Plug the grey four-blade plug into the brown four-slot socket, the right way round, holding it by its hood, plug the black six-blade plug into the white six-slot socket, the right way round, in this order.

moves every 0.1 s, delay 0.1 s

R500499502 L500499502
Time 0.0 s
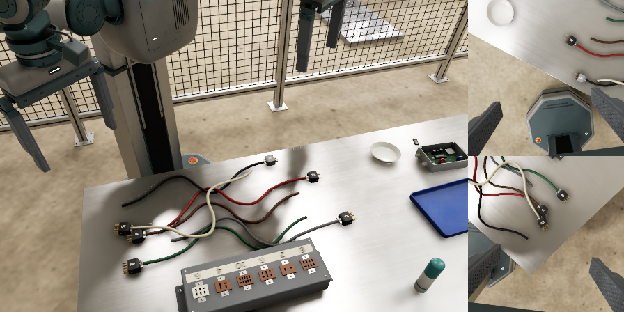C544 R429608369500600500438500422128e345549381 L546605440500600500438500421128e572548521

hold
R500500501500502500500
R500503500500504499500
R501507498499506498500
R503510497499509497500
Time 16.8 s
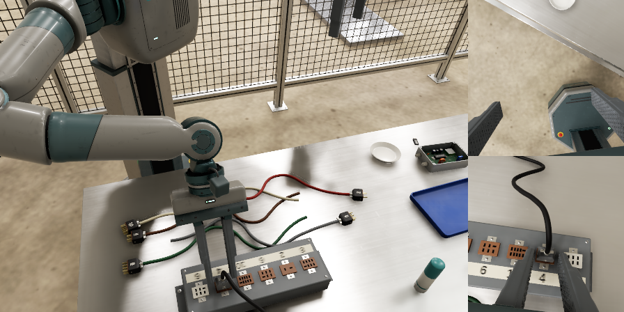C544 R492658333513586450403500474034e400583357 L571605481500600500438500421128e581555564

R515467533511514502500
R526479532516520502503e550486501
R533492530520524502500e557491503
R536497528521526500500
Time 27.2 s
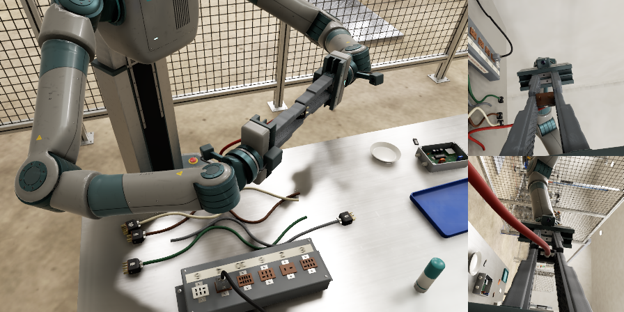C544 R533618405562500578501400500025e408630368 L532618407437500423500400500025e571634543

hold
hold
R500499502500500500514
hold
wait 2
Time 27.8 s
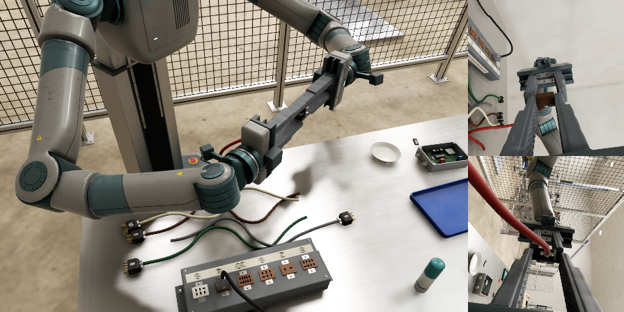C544 R533618405562500578501400500039e408630368 L532618407437500423500400500025e571634543

R497499499
R493499495
R488499488
R484499482
R486499478499500499500 L501501501503500501500
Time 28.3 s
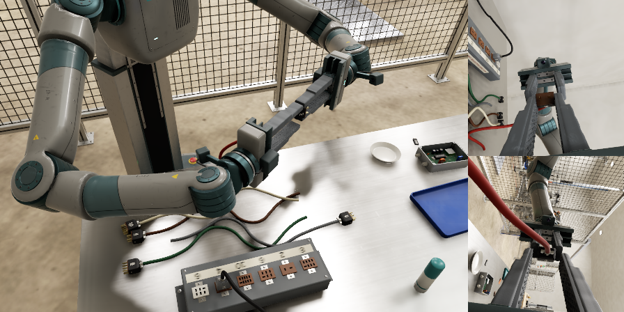C544 R531618403562500578501400500039e406630368 L532618407437500423500400500025e571634543

R494500475498500499500 L504505501509500502500
R503502473492500498500 L506509501515500504500
R510504470484499496500 L508513501520500506500
R512507468476499494503 L509516502523500507500
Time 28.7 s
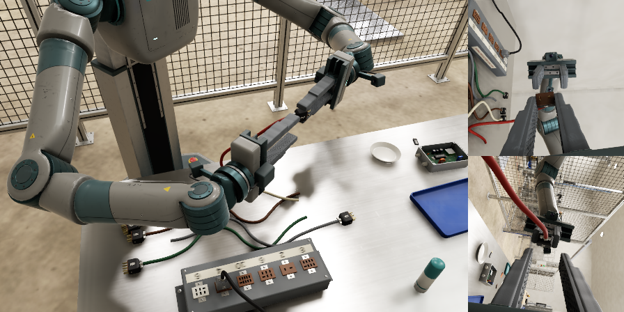C544 R529618393563503578499400505039e406628367 L534620406436507423504401488025e573630543

R514509467471499492500 L510519502526500507500e513464493
R515512468467499491500 L510521502528500508500e511463488
R516515469465499491500 L510523502530500509500e509462483
R517519472463499491500 L510526502532500509500e505466477
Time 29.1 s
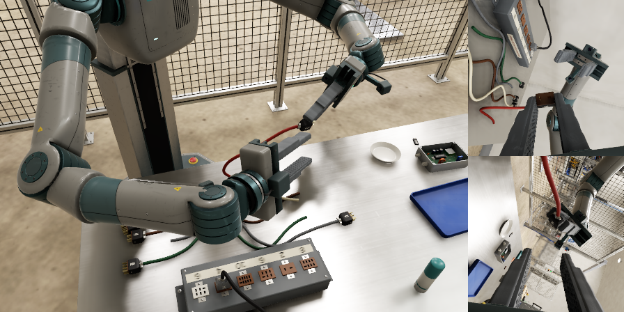C544 R535622381563523574488409539042e414621365 L537627407435523428514410458025e578618541

R519523475462499490500 L510528502533500509500
R522529478459499489504 L510532502535500510500
R526537482455499488500 L510536502538500511500
R528542488453499487500 L510540502541501512500
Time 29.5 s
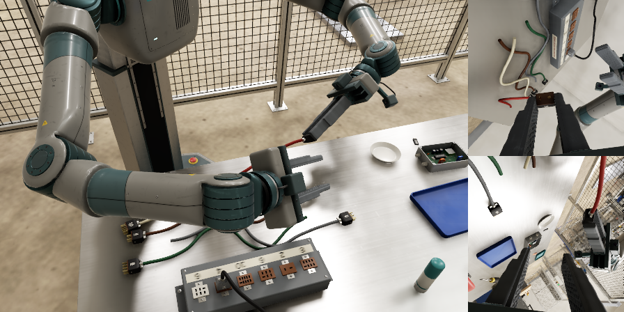C544 R541630373566543562477433571046e419616364 L540636407431539439523432430025e579607533

R528545494454499488500 L510543502542501512500
R525544501461499489500 L509542503539501510500
R523542507471499492500 L507541503533500508500
R520538511482499495500 L505537503523500506500
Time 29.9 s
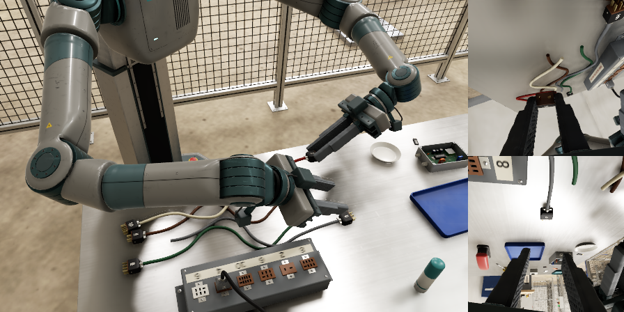C544 R552648370574559532468488594046e419619364 L545653407422552466530484406025e573604514

R517533513 L504534503513500503500
R514526512 L503530503
R510521510 L502527503
R507513508 L501521503
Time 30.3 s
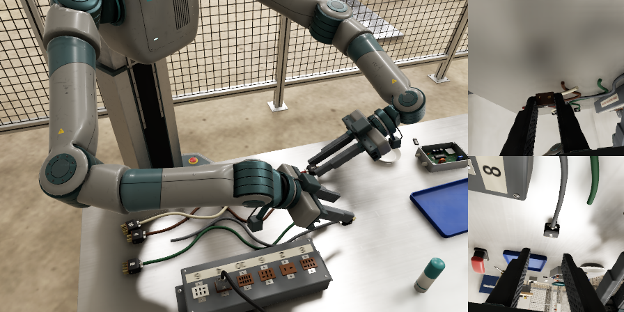C544 R558659373576560526467500594046e422624367 L547665408419553474530500405025e564608501

L500516503
R501501503 L500510502
hold
L499501502
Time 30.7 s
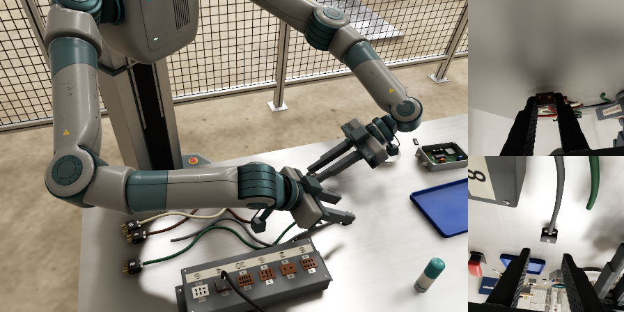C544 R559662375576560526467500595046e423626368 L547671408419553474530500405025e562612498

hold
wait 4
L499498503
hold
hold
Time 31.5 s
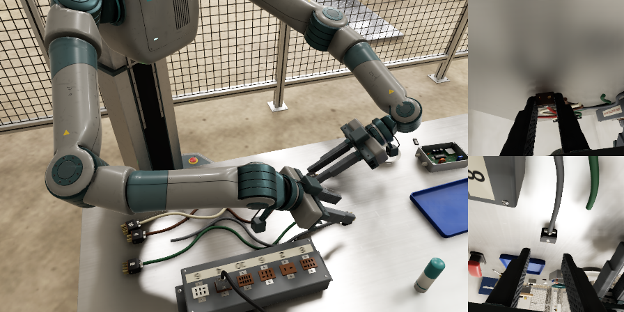C544 R559662375576560526467500595046e424626368 L547671408419553474530500405025e561612498

L499498503
hold
hold
R502506502500500499493 L499498502500500500514
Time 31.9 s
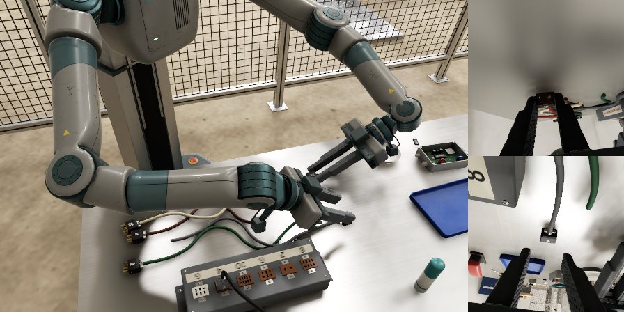C544 R559662375576560526467500595046e424626368 L547671408419553474531500405025e562612498

R504513503
R505520504 L504493504
R506521504 L510487506
R505518504 L519477509
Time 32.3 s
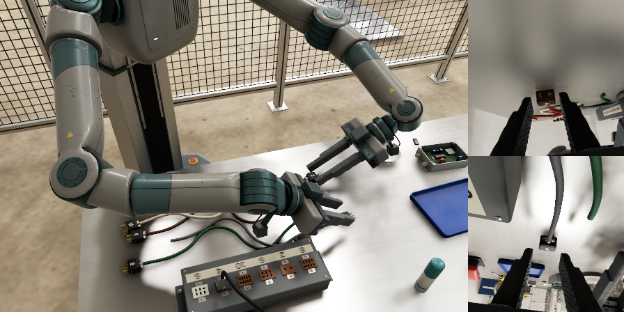C544 R560667375576559527467500594039e424629369 L548670409419553474530500405039e562612498

R504513503499501499500 L525470513
R502507503 L527463522
L525459530
R500499502500500500500 L523458536e528475536
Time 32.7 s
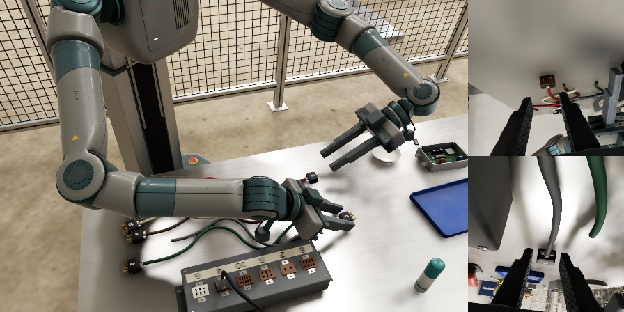C544 R562672376577559526468500595039e426632371 L557660413420553474531500405039e565607501

L520459539
L517463537
L514468533
L511473527
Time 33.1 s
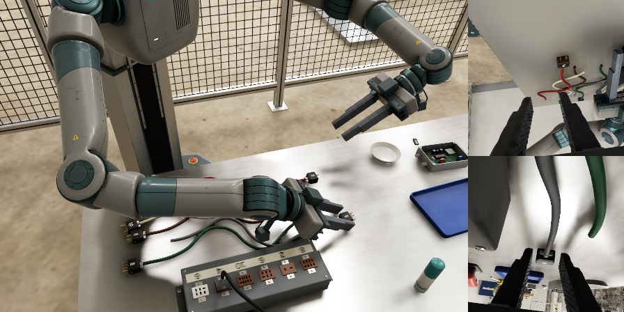C544 R562672376577559526468500595039e426632371 L563648425420554474531500405039e575598516

L508479521
L505484516
L503489511
L501493507
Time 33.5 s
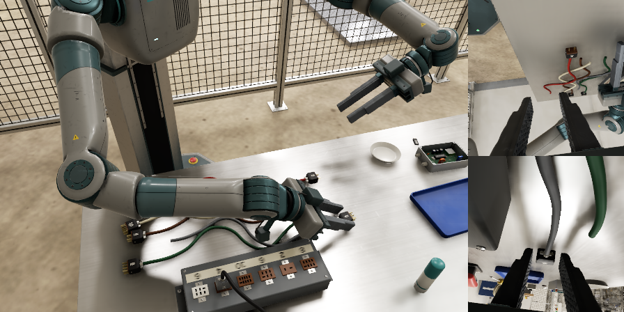C544 R562672376577559526468500595039e426632371 L567639433420554474531500405039e579594525

hold
hold
R499499501500500500461 L499499501
hold
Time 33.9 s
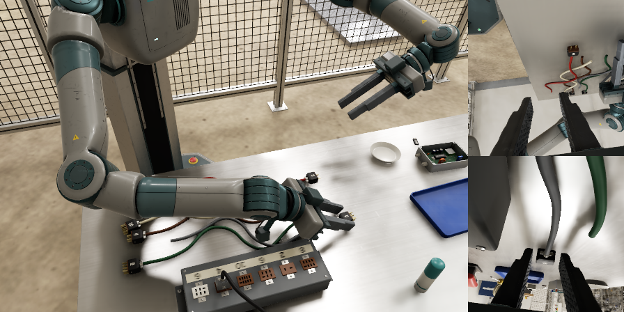C544 R562672376577559526468500595038e426632371 L567638434419553474531500405039e579593526

R499499501
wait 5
L499500501
hold
hold
L499499501
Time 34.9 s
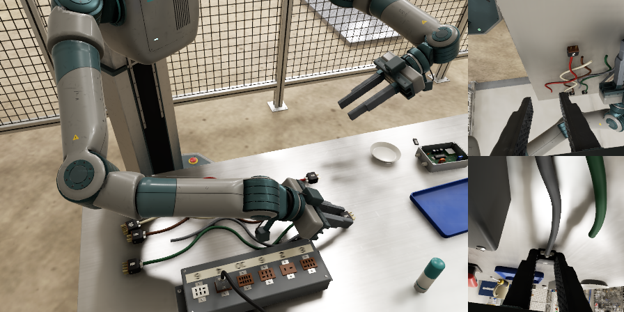C544 R562672376577559526468500595025e426632371 L567639434419553474531500405039e579593526

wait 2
R499488501499498502500
R499475501498495505500
R498456501496491509500
R496443502495487513500
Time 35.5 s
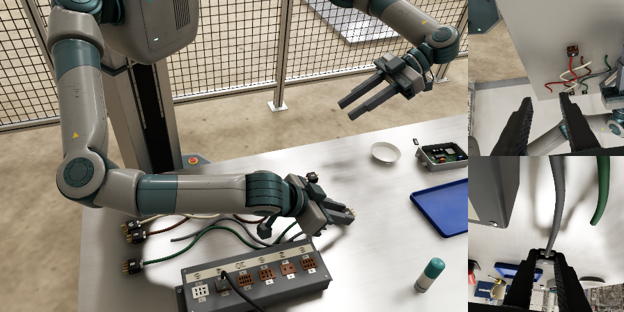C544 R562667376574562528465500594025e427630370 L567639434419553474531500405039e579593526

R490432499493484516500
R484426497492483517500
R477424494490482517500
R473423492489481517500
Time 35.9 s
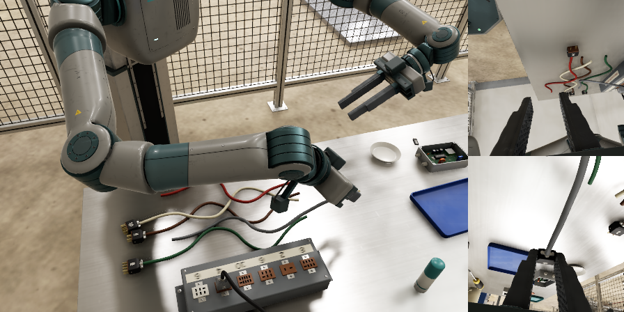C544 R559644375556576534448501585025e436611366 L567639434419553474530500405039e579593526

R469424489488481516500
R466425487487481516500
R460430481485480516500 L499499501
R454436474483479517500e521433511
